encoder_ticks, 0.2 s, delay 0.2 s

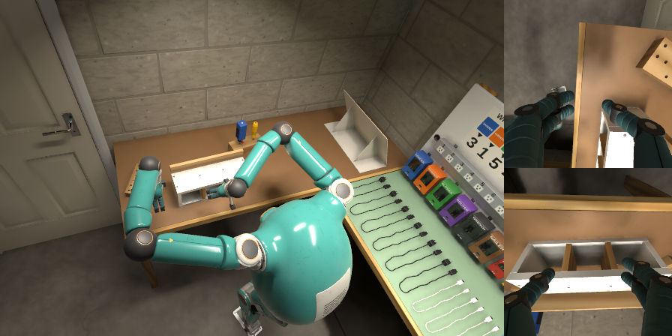R joints 134 20 -86 109 81 -93 38, 396 98 146, 55 -10 -83, 19 98 0, 98, tips 0 -58 146, 12 57 147, -12 57 147. L joints 132 92 -107 102 -69 86 20, 466 364 172, 0 0 -100, 97 -23 0, 40, tips 0 29 145, 12 -28 147, -12 -28 147. Torso joints 433. Base. Camera -217 540 1234, 46 -45 -77, -58 -81 12
3571,2272,1074,3284,2972,995,2482,98,0,-58,146,12,57,147,-12,57,147,3554,3092,833,3214,1261,3025,2275,40,0,29,145,12,-28,147,-12,-28,147,433,0,0,2048

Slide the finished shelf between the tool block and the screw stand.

3488,2233,995,3289,2832,1043,2497,98,0,-57,146,12,56,147,-12,57,147,3557,3094,835,3215,1261,3028,2276,40,0,29,145,12,-28,147,-12,-28,147,432,0,0,2048
